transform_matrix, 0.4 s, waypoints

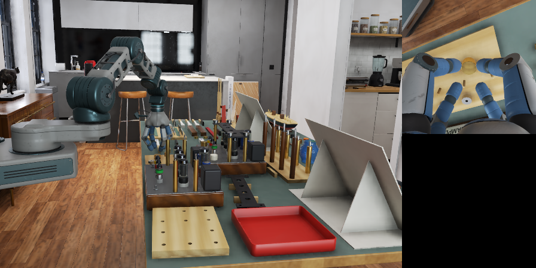R 587 243 70, 0 0 -100, 100 2 0, 41, tips 0 -30 157, 30 0 158, 0 30 157, -30 0 158. Base. Camera -113 -1197 470, 53 82 -21, 84 -54 2
matrix: -0.017 1.000 0.000 0.587 1.000 0.017 -0.002 0.243 -0.002 0.000 -1.000 0.070; gripper: 0.041; thumb: 0.000 -0.030 0.157; index: 0.030 0.000 0.158; middle: 0.000 0.030 0.157; ring: -0.030 0.000 0.158
base: 0.000 0.000 0.000

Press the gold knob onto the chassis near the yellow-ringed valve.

matrix: -0.018 1.000 -0.001 0.586 1.000 0.018 -0.002 0.243 -0.002 -0.001 -1.000 0.033; middle: 0.000 0.030 0.158
